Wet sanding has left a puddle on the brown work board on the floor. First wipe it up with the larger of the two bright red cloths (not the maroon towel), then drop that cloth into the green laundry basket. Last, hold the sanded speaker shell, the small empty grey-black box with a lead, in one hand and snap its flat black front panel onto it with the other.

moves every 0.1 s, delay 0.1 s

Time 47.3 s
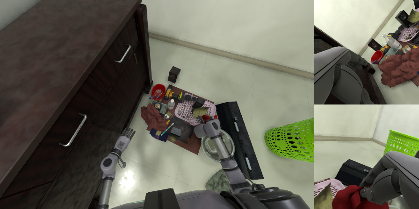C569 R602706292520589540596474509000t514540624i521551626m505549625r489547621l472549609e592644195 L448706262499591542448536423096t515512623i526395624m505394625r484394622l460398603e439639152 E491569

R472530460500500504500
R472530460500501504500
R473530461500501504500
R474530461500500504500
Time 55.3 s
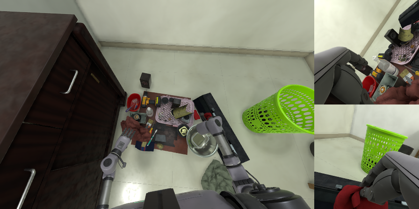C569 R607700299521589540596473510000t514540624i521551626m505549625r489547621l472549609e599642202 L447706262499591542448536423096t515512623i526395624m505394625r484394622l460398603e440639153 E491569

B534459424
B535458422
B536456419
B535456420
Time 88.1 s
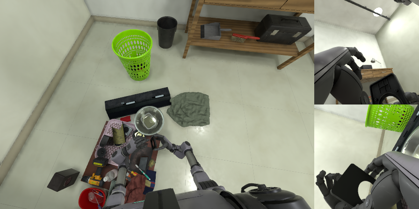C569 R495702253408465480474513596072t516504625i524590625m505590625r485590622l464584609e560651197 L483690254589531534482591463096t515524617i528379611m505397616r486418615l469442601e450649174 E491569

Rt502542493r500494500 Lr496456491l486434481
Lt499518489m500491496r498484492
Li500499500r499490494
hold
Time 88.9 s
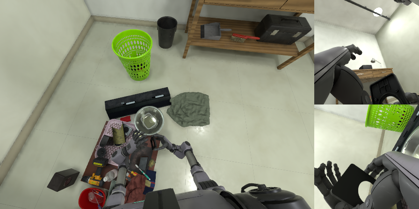C569 R495702253408465480474513596072t516504625i524590625m505590625r485590622l464584609e560651197 L482690254589531534482591463096t515537607i529368605m505367607r481368603l455375582e450649174 E491569

L491511490493497503500t500493507i499511509m500511509r501510509l502508509
L486519483488494506500t500490509i499511509m500511509r501511509l502509510
R500502499499501500500 L482525477484492508500t500490507i499511508m500511508r501511508l502509509
R502505497498502499500 L480530473481491510500t500494503i499505504m500506504r501506504l501504504
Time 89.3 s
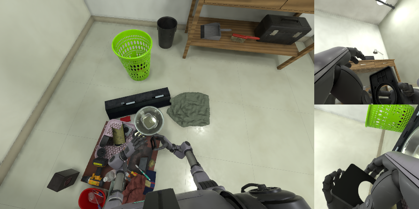C569 R495702253408465481475513596072t516504625i524590625m505590625r485590622l464584609e560651197 L477698247583544535479582446096t515527616i527381617m505381618r483381614l457385594e447646165 E491569

R505510495496504498500 L482532472480491511500i499505503m500505503r501505503l501504504
R510517494493506497500 L486533472480491512500l501503502
R514524492490508495500 L488534473480491513500
R517529490487510494500 L489534474481491513500t500499500
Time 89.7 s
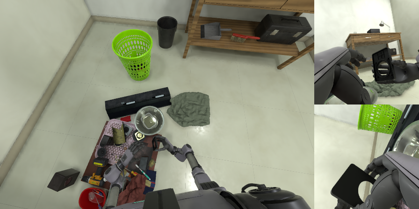C569 R499710251405468493484524596072t516504625i524590625m505590625r485590622l464584609e562650195 L469714235568568527476556421096t516523618i527386619m505386621r483386617l459391598e445640153 E491569

R517532487486512494500 L490534473481491513500t499498500
R517534487485512493500 L489535472480491514500t499499501i500501501
R517532488485512493500 L490534474481492513500t499493503i500504502m500502501
R518532488485512493500 L492535476482493512500t500501500i500499500m500499500
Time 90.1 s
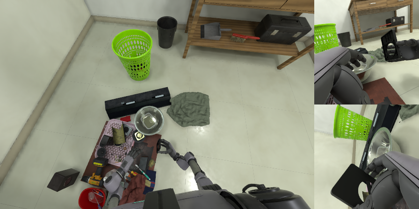C569 R507724247404479516504546589072t516504625i524590625m505590625r485590622l464584609e564650193 L464730222551585513479526406096t515521619i527387620m505386621r483386617l459391598e446636147 E491569

R517530489486511493500 L496534481483494511500t500496501i500502500m500501500
R514525491489509494500 L501530487486497508500t500491502i500504501m500503500
R510519493491507495500 L503523494490500505500t500486504i500508502m500505501
R506513496494505497500 L503515498494501503500t500503499i500497499m500498500
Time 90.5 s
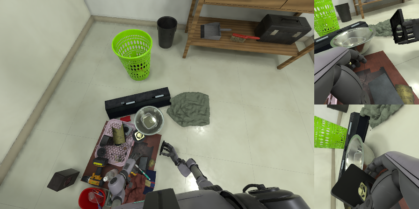C569 R513736243406492532521559578072t516504625i524590625m505590625r485590622l464584609e565650192 L463744215539592496482503402096t515512621i526392622m505389621r483386617l459391598e448638149 E491569

R502506497497502499500 L502508500497501502500
R501502499499501499500
hold
hold
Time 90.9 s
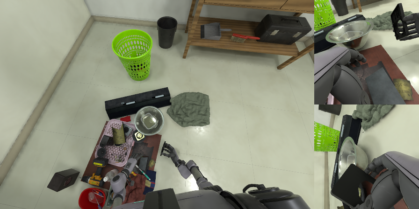C569 R514738242406494535524561575072t516504625i524590625m505590625r485590622l464584609e565650192 L463746215538592493482500402096t515519619i527387620m505385621r483386617l459391598e448639150 E491569

hold
L502505500
L505511499
L509519498
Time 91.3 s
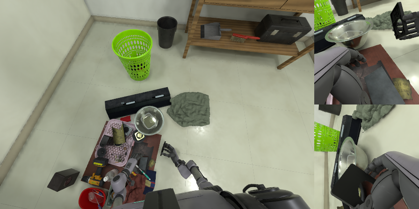C569 R514738242406494535524561575072t516504625i524590625m505590625r485590622l464584609e565649192 L464748214538592493481500402096t515520619i527387620m505385621r483386617l459391598e450640152 E491569

R500500500 L512525498
L512525498
L510520498
L506513499
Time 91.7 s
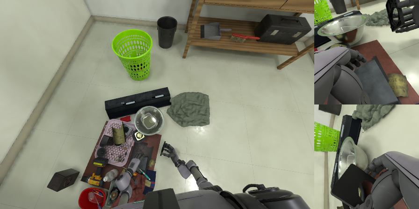C569 R514738242406494535524561575072t516504625i524590625m505590625r485590622l464584609e565650192 L469758214538592493482500402096t515520619i527387620m505385621r483386617l459391598e454644161 E491569

Rt502542493i498476498r500494500 L502507499
hold
hold
Lt500498501i500501501m500503501r500501501l500501501
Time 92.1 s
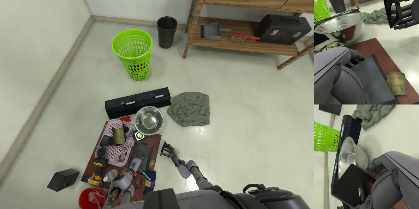C569 R514738242406494535524561575071t515504625i524590625m505590625r485590622l464584609e565650192 L470760213538592493482500402096t515520619i527387620m505385621r483386617l459391598e454645163 E491569

Lt500494503i500504503m500506503r500504503l501504503
Li499505503
Lt500495503i499507504m500505503r501505503l501504503
Lt500497502i499507503m500505502r501505503l501504503
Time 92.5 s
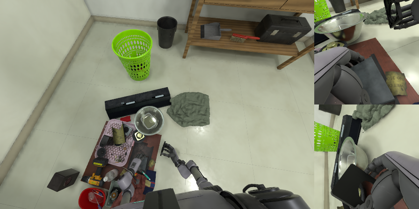C569 R514738242406494535524561575071t515504625i524590625m505590625r485590622l464584609e565650192 L470760213538592493482500402096t515515622i526391623m505391624r484390620l459394601e454645163 E491569

Lt500499500i500501500m500505501r501505502l501504503
Lt500501499i500501500m500505500r501506501l501505503
Lm500505500r500505500l501504502
Lm500506500r500505500
